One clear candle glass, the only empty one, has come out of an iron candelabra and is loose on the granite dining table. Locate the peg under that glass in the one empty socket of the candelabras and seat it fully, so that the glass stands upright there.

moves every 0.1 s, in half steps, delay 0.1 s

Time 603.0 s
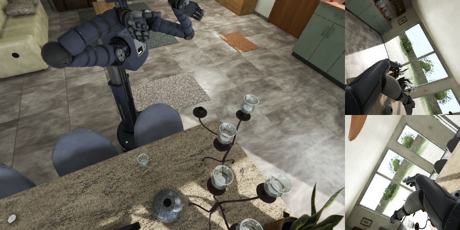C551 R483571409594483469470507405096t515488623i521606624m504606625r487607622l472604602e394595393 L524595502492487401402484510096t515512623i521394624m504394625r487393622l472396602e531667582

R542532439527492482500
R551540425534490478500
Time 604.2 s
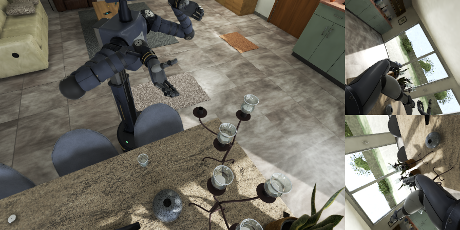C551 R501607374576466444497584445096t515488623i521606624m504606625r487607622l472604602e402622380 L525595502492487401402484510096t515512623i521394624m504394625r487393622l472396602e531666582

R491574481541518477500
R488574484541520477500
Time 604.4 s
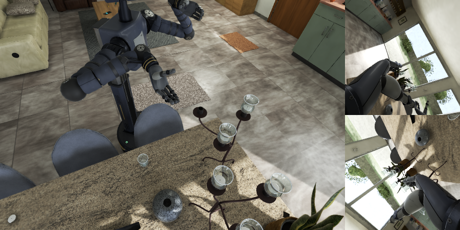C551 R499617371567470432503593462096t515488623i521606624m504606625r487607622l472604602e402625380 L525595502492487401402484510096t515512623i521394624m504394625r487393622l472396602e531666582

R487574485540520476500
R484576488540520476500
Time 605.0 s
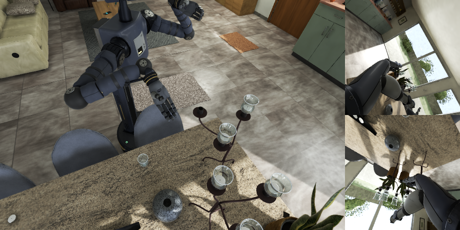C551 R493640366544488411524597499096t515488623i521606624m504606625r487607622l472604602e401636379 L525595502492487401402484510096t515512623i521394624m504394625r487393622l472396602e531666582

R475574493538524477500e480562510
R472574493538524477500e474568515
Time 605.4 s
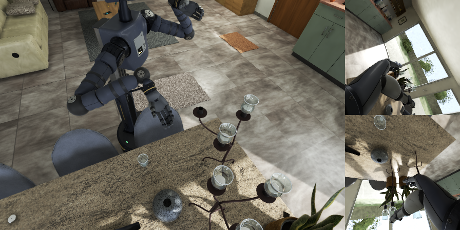C551 R487658364528509404542588521096t515488623i521606624m504606625r487607622l472604602e396649382 L525595502492487401402484510096t515512623i521394624m504394625r487393622l472396602e531666582

R471574494537524475500
R471574494537524478500
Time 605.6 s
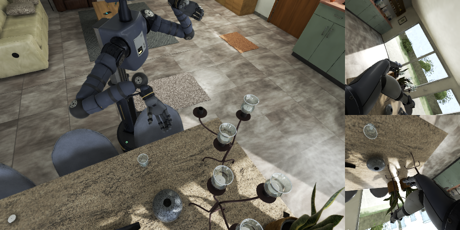C551 R482669363518524405555578530096t515488623i521606624m504606625r487607622l472604602e392664387 L525595502492487401402484510096t515512623i521394624m504394625r487393622l472396602e531667582

R469574495537524478500
R469574495538524477500
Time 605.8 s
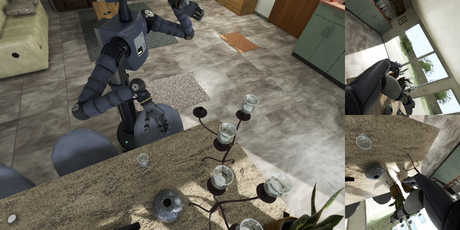C551 R479677363512536407564568535096t515488623i521606624m504606625r487607622l472604602e389673393 L525595502492487401402484510096t515512623i521394624m504394625r487393622l472396602e531666582

R468576494538526477500e472572562
R466574495535526477500e473562564
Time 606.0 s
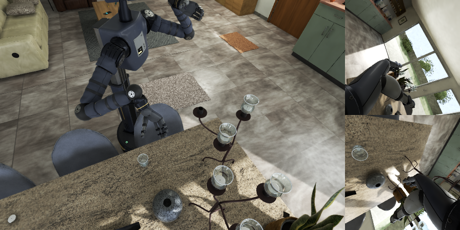C551 R475686362507548413573557538096t515488623i521606624m504606625r487607622l472604602e387682400 L525595502492487401402484510096t515512623i521394624m504394625r487393622l472396602e531666582

R466574495535524477500e476560569
R466574495537524478500
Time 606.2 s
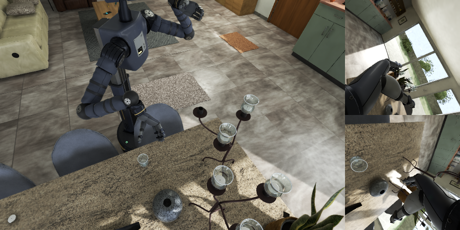C551 R471695362504559419581545537096t515488623i521606624m504606625r487607622l472604602e384688407 L525595502492487401402484510096t515512623i521394624m504394625r487393622l472396602e531667582

R465576494537526478500
R463576495535526477500
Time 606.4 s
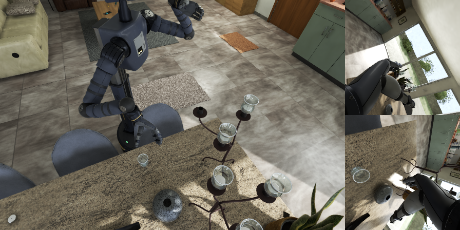C551 R469701362503567426586536535096t515488623i521606624m504606625r487607622l472604602e383691411 L525595502492487401402484510096t515512623i521394624m504394625r487393622l472396602e531666582

R463576495535526477500
R463576495535524477500
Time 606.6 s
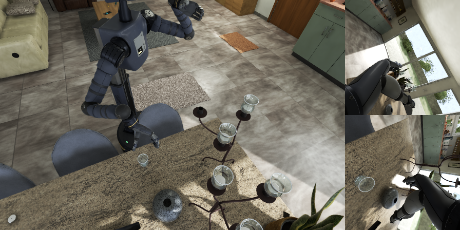C551 R463712362502578438594520529096t515488623i521606624m504606625r487607622l472604602e382699423 L525595502492487401402484510096t515512623i521394624m504394625r487393622l472396602e531667582

R463570495534524478500
R466562495531522481500e497518542
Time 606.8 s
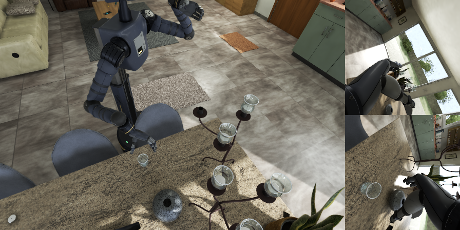C551 R460719362504584446597511524096t515488623i521606624m504606625r487607622l472604602e382701427 L525595502492487401402484510096t515512623i521394624m504394625r487393622l472396602e531667582

R475550496525518486500e497512530
R482538497518512490500
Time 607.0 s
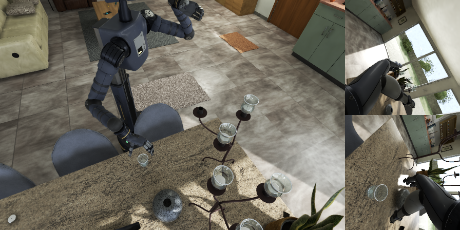C551 R457726362506589456599501517096t515488623i521606624m504606625r487607622l472604602e381703432 L525595502492487401402484510096t515512623i521394624m504394625r487393622l472396602e531667582

R487524498512508492500
R493514498507504496500
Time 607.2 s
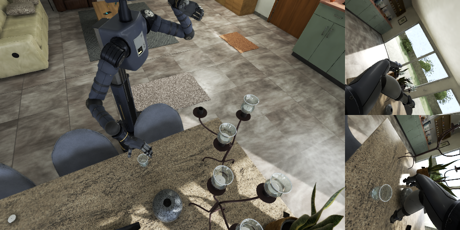C551 R455730362508592461599496512096t515488623i521606624m504606625r487607622l472604602e382704435 L525595502492487401402484510096t515512623i521394624m504394625r487393622l472396602e531667582

R497506500503502497500
hold
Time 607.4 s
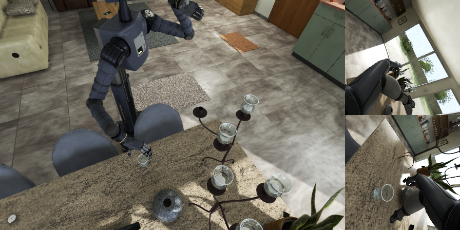C551 R455731362509592463599495511096t515488623i521606624m504606625r487607622l472604602e382705435 L525595502492487401402484510096t515512623i521394624m504394625r487393622l472396602e531666582

hold
R501502501
R505510506
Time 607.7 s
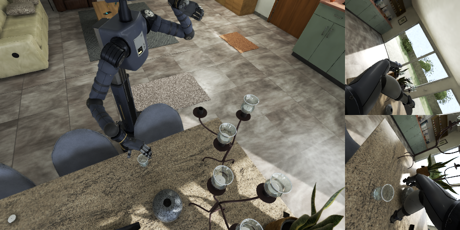C551 R455731362509592463599495511096t515488623i521606624m504606625r487607622l472604602e382705435 L525595502492487401402484510096t515512623i521394624m504394625r487393622l472396602e531666582

R508522512
R512538516
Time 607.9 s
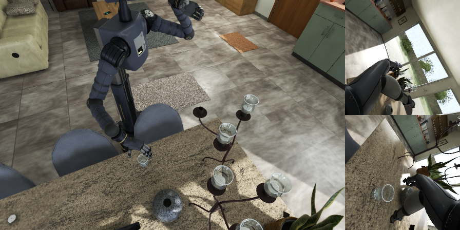C551 R456732362509592462599495511096t515488623i521606624m504606625r487607622l472604602e382705437 L525595502492487401402484510096t515512623i521394624m504394625r487393622l472396602e531666582

R513550518t500504501i500496501m500496500r500496500l500497502
R511556512t500512501i500488501m500488500r500488500l500491505
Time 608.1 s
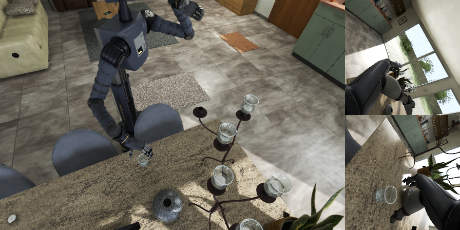C551 R457737364509592463599495511096t515488623i521606624m504606625r487607622l472604602e383707439 L525595502492487401402484510096t515512623i521394624m504394625r487393622l472396602e531667582

R505558506t500511501i500487501m500488500r500488500
R503548503t500513500i500488500m500488500r500488500l501491504
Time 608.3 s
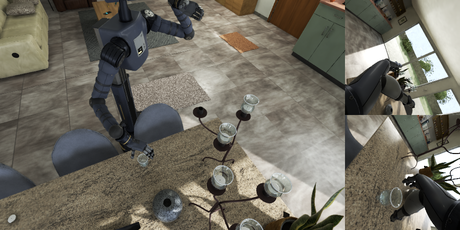C551 R458743365509592463599495511087t515496624i521597626m504599625r488599622l472599605e385708441 L525595502492487401402484510096t515512623i521394624m504394625r487393622l472396602e531666582

R501536501t500512500i500489500m500488500r500488500l501490503
R501522501t500512500i500489500m500488500r500488500l500490502
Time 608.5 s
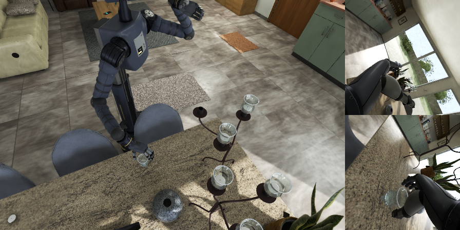C551 R458748365509592463599495511073t515503624i521590626m504592625r488592622l472594608e385709442 L525595502492487401402484510096t515512623i521394624m504394625r487393622l472396602e531666582

R500512500t500513500i500489500m500488500r500488500l500488501
Rt500511500i500489500m500488500r500488500l500488500
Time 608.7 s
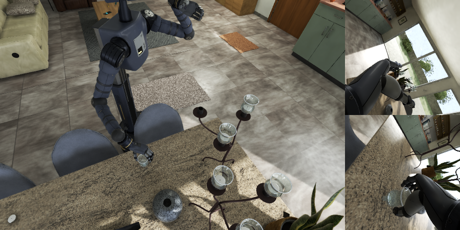C551 R458750366509592463599495511058t515510624i521583626m504584625r488584622l473586609e386709442 L525595502492487401402484510096t515512623i521394624m504394625r487393622l472396602e531666582

Rt500510500i500488500m500488500r500488500l500488500
Rt500509500i500493500m500489500r500490500l500490500
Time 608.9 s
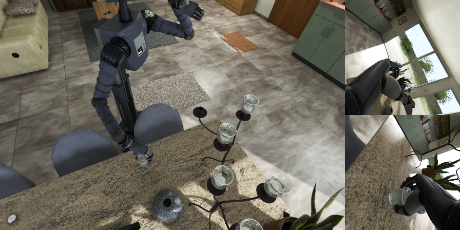C551 R458751366509592463599495511044t515517625i521576626m504577626r488576622l473578609e386709442 L525595502492487401402484510096t515512623i521394624m504394625r487393622l472396602e531666582

R500500500t500497500i500494500m500501500r500498500l500495500
Rt500505499i500497499m500499499r500499500l500496500
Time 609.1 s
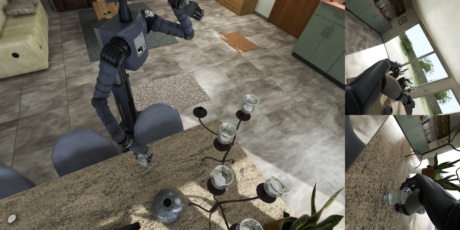C551 R458751365509592463599495511041t515516625i521572626m504574626r487572622l472573609e386709442 L525595502492487401402484510096t515512623i521394624m504394625r487393622l472396602e531666582

Rt500515497i500494498m500498498r500498499
Rt501525494i500491497m500493498r500496499
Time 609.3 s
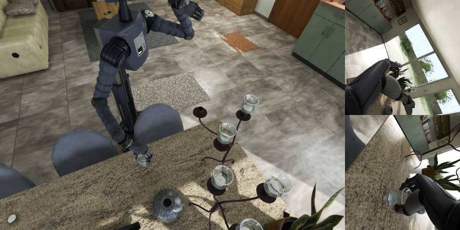C551 R458751365509592462599495511042t515516625i521571626m504574625r487572622l472570609e386709442 L525595502492487401402484510096t515512623i521394624m504394625r487393622l472396602e531667582

Rt502524495i500490498
Rt501524494i499488497m500492498l500498500
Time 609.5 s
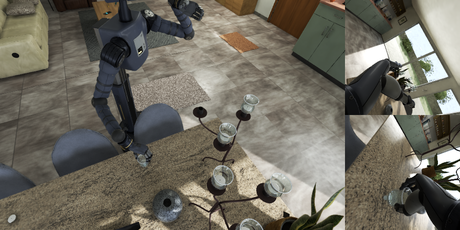C551 R458751365509592463599495511039t516518624i521571625m504574625r487572622l472569609e386709442 L525595502492487401402484510096t515512623i521394624m504394625r487393622l472396602e531667582

Rt501523495
Ri499487497l500499500
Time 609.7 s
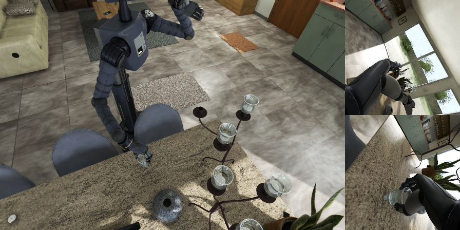C551 R458751365509592463599495511039t516518624i521571625m504573625r487571622l472569609e386709442 L525595502492487401402484510096t515512623i521394624m504394625r487393622l472396602e531667582

Rm501492498
hold
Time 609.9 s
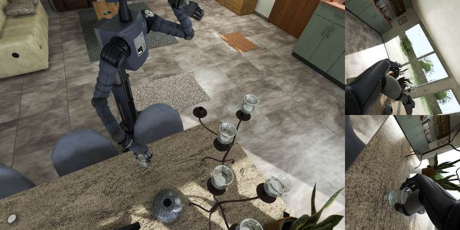C551 R458751365509592463599495511039t516518624i521570625m504573625r487571622l472567609e386709442 L525595502492487401402484510096t515512623i521394624m504394625r487393622l472396602e531667582

hold
R500486500
R500468500
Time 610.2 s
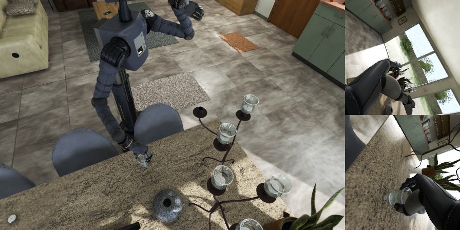C551 R458750366509592463599495511039t516518624i521570625m504573625r487571622l472567609e386709442 L525595502492487401402484510096t515512623i521394624m504394625r487393622l472396602e531667582

R500448500
R501432501t499523494
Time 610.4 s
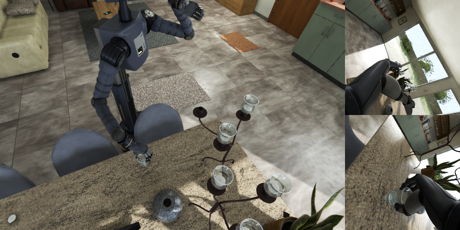C551 R458746365509592463599495511038t516518624i521570625m504573625r487571622l472567609e385708441 L525595502492487401402484510096t515512623i521394624m504394625r487393622l472396602e531667582

R507414502501496501500
R513400499500492503500
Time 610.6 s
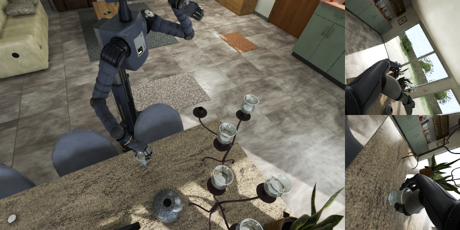C551 R458740366509592462599495511038t516518624i521570625m504573625r487571622l472567609e384708440 L525595502492487401402484510096t515512623i521394624m504394625r487393622l472396602e531667582

R523396501499490501500
R531398502500490500500
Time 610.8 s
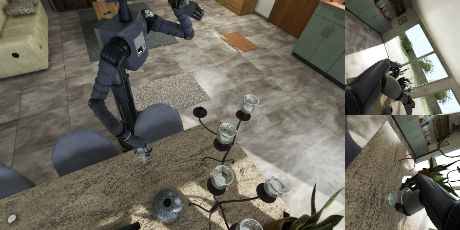C551 R460727366509592462599496515038t516519624i521570625m504573625r487571622l472567609e384705432 L525595502492487401402484510096t515512623i521394624m504394625r487393622l472396602e531667582

R538400501501490501500
R542400503501490501500
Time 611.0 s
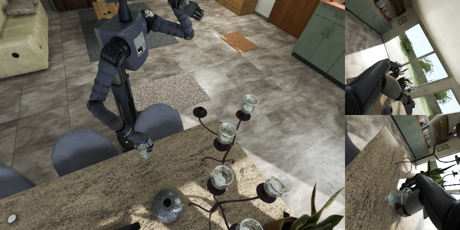C551 R463718366510592463598496518038t516519624i521570625m504573625r487571622l472567609e384703429 L524595502492487401402484510096t515512623i521394624m504394625r487393622l472396602e531667582

R545402503501490501500
R545402503501490501500e531454417
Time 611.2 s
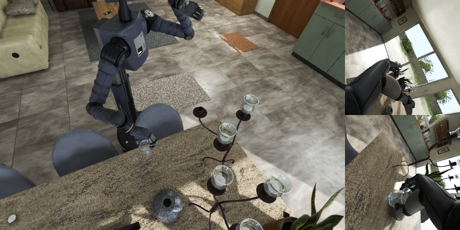C551 R469705366511593464597497522038t516519624i521570625m504573625r487571622l472567609e389698415 L525595502492487401402484510096t515512623i521394624m504394625r487393622l472396602e531667582

R544402501500490500500
R542402503500490500500
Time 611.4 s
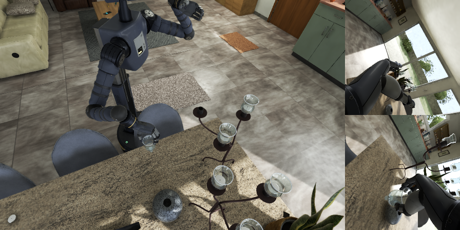C551 R474694366512593464597497526038t516519624i521570625m504573625r487571622l472567609e392693406 L525595502492487401402484510096t515512623i521394624m504394625r487393622l472396602e531666582

R545400503500490500500
R545400503500488500500
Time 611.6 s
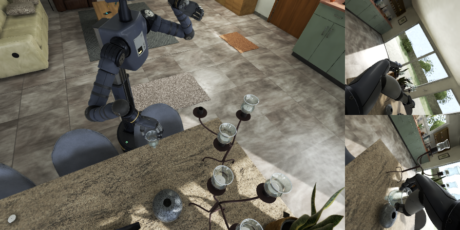C551 R477686366513593465596498529038t516519624i521570625m504573625r487571622l472567609e395689402 L525595502492487401402484510096t515512623i521394624m504394625r487393622l472396602e531667582

R544402501501488501500
R545402503501490501500
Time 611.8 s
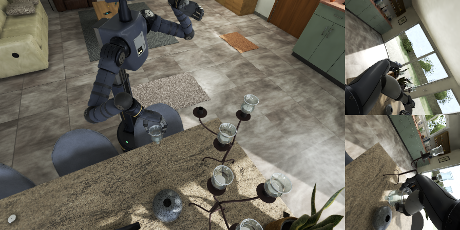C551 R484672367514593465594498534038t516519624i521570625m504573625r487571622l472567609e401676390 L525595502492487401402484510096t515512623i521394624m504394625r487393622l472396602e531667582

R544402504500490500500
R544404504500490500500
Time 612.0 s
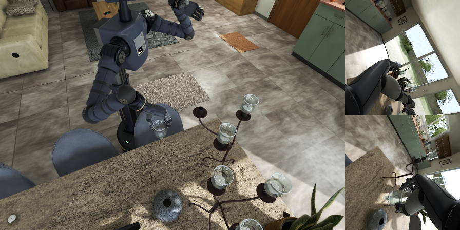C551 R489662367515593466593499537038t516519624i521570625m504573625r487571622l472567609e404665384 L525595502492487401402484510096t515512623i521394624m504394625r487393622l472396602e531667582

R541410504500490500500e494362466
R535420504500492500500e476340482
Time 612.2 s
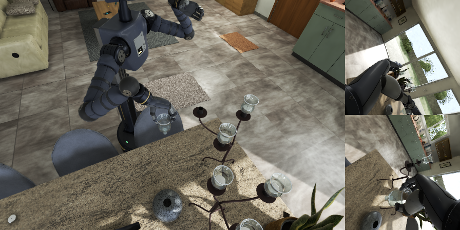C551 R493652367515593467591500541038t516519624i521570625m504573625r487571622l472567609e403649380 L525595502492487401402484510096t515512623i521394624m504394625r487393622l472396602e531667582

R535424501500492500500e471314504
R545420506500490500500
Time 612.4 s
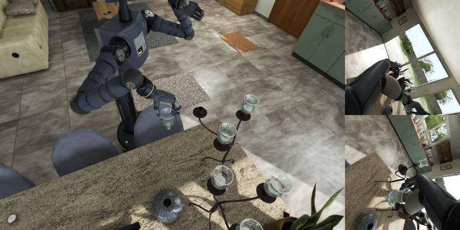C551 R496645367515593467590500543038t516519624i521570625m504573625r487571622l472567609e401640379 L525595502492487401402484510096t515512623i521394624m504394625r487393622l472396602e531667582

R561422515499490499500t499523495i500489498r501496499
R581432525500490497500
